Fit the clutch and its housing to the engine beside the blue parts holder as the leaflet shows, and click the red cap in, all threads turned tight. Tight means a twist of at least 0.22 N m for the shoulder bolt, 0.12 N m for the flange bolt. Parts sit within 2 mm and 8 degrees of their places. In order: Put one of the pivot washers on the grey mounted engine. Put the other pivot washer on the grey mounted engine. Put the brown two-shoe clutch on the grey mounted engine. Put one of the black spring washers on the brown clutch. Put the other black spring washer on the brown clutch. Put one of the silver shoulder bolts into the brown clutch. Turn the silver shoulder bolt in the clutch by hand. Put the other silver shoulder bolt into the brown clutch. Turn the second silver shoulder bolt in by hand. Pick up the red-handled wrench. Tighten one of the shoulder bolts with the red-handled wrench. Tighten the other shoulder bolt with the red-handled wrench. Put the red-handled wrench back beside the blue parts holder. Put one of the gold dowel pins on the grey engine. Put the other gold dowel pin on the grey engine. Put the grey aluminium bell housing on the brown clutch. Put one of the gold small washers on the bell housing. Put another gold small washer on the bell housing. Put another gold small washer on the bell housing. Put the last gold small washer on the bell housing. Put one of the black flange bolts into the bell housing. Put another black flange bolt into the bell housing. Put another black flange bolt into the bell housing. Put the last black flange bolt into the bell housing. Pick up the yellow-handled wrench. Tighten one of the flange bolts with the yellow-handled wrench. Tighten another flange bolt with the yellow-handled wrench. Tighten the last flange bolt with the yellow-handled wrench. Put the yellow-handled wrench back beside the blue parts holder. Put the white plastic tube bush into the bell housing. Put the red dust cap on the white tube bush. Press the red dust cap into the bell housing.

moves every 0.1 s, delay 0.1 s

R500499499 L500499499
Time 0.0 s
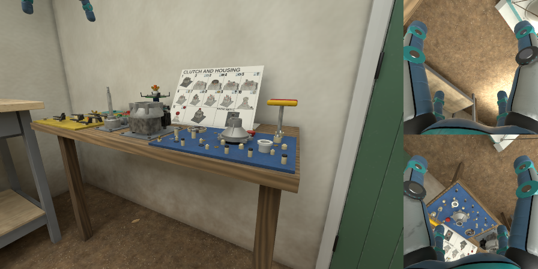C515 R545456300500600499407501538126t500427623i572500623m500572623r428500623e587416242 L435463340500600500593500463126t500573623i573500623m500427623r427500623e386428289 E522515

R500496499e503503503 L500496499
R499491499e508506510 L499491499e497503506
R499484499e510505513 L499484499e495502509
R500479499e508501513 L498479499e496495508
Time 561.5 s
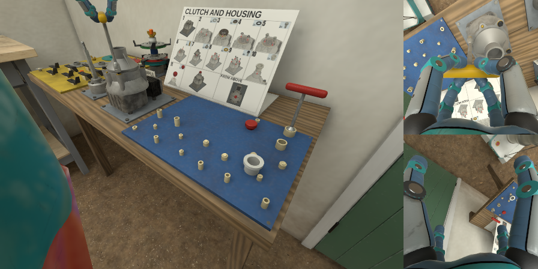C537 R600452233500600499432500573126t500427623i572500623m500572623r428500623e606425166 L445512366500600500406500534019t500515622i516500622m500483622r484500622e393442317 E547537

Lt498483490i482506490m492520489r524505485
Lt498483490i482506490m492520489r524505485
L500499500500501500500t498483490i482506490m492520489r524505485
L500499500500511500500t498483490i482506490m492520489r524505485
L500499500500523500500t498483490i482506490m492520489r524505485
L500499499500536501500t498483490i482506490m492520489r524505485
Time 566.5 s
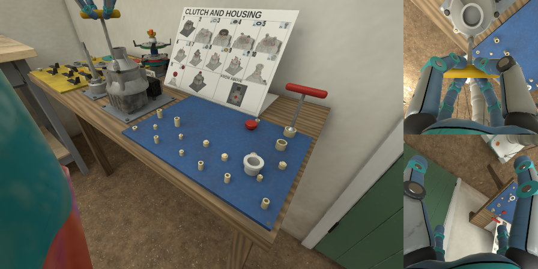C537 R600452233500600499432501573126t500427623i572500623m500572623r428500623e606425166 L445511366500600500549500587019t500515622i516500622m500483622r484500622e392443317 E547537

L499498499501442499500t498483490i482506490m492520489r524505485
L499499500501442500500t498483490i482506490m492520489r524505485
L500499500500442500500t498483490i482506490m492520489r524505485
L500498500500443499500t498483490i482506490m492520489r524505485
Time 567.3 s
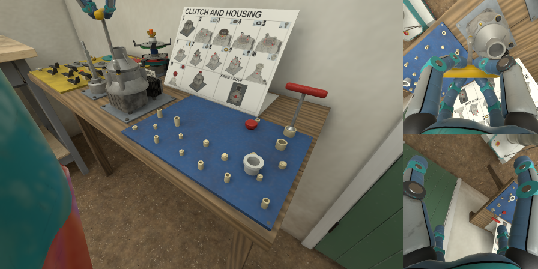C537 R600452233500600499432500573126t500427623i572500623m500572623r428500623e606425166 L445510366500600500407500538019t500515622i516500622m500483622r484500622e393442317 E547537

L500498500500466499500t498483490i482506490m492520489r524505485
L499498499500482500500t498483490i482506490m492520489r524505485
L499499499500494500500t498483490i482506490m492520489r524505485
Lt498483490i482506490m492520489r524505485
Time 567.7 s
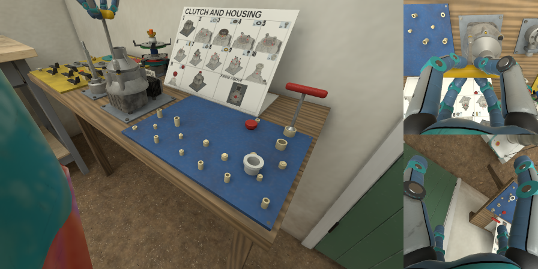C537 R600452233500600499432500573126t500427623i572500623m500572623r428500623e606425166 L445511366500600500401500488019t500515622i516500622m500483622r484500622e393442317 E547537

Lt498483490i482506490m492520489r524505485
Lt498483490i482506490m492520489r524505485
L500499500t498483490i482506490m492520489r524505485
Lt498483490i482506490m492520489r524505485
L500501500t498483490i482506490m492520489r524505485
L500502499t498483490i482506490m492520489r524505485
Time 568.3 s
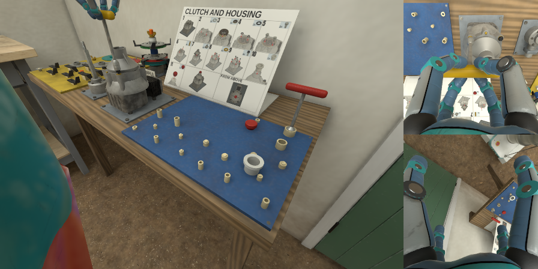C537 R600452233500600499432500573126t500427623i572500623m500572623r428500623e606425166 L445511366500600500401500487019t500515622i516500622m500483622r484500622e393442317 E547537

L500503499t498483490i482506490m492520489r524505485
L500503499t498483490i482506490m492520489r524505485
Lt498483490i482506490m492520489r524505485
Lt498483490i482506490m492520489r524505485
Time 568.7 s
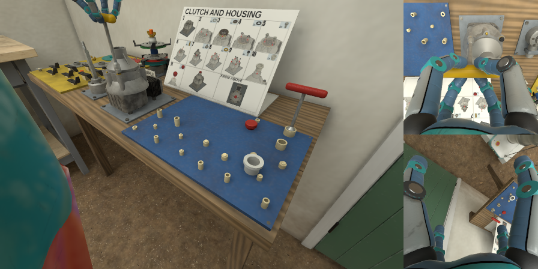C537 R600452233500600499432500573126t500427623i572500623m500572623r428500623e606425166 L446512366500600500401500487019t500515622i516500622m500483622r484500622e393442318 E547537

Lt498483490i482506490m492520489r524505485
Lt498483490i482506490m492520489r524505485
L499500500500502500500t498483490i482506490m492520489r524505485
L499500500500511500500t498483490i482506490m492520489r524505485
L500499500500523500500t498483490i482506490m492520489r524505485
L500499500500537500500t498483490i482506490m492520489r524505485
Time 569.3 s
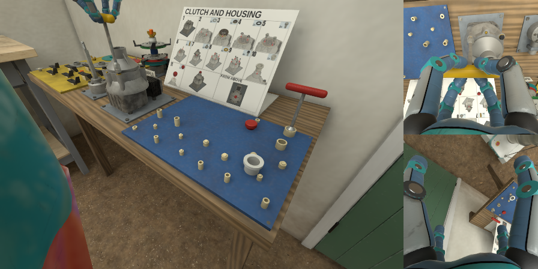C537 R600452233500600499432500573126t500427623i572500623m500572623r428500623e606425166 L445512366500600500400500498019t500515622i516500622m500483622r484500622e393442318 E547537

L500499500500548501500t498483490i482506490m492520489r524505485
L500499500500553501500t498483490i482506490m492520489r524505485
L501499500499555500500t498483490i482506490m492520489r524505485
L500499499499556500500t498483490i482506490m492520489r524505485
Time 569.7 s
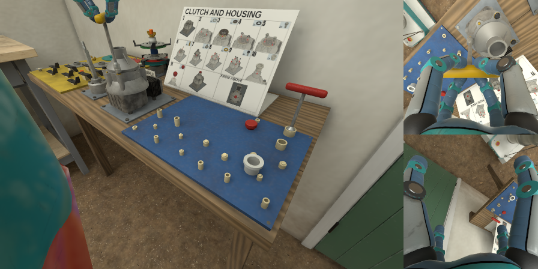C537 R600452233500600499432500573126t500427623i572500623m500572623r428500623e606425166 L446512366500600500423500563019t500515622i516500622m500483622r484500622e393442318 E547537

L500499499500556501500t498483490i482506490m492520489r524505485e498504501
L500499500500555501500t498483490i482506490m492520489r524505485
L500500500499555500500t498483490i482506490m492520489r524505485
L499500499499555500500t498483490i482506490m492520489r524505485
